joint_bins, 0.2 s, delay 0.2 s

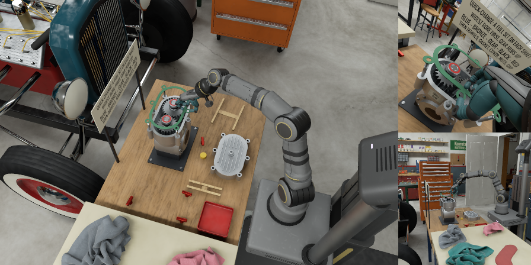R joints 58 21 29 83 22 50 -41, 532 -208 1003, 3 15 -99, 100 0 3, 13, tips 14 21 90, 14 56 92, 5 36 59. Torso joints 460. Base. Camera 268 551 2028, 15 -54 -83, -96 -28 1

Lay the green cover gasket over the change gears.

129 129 128 132 129 124 125 34 128 128 128 128 128 128 128 128 128 128 128 128 128
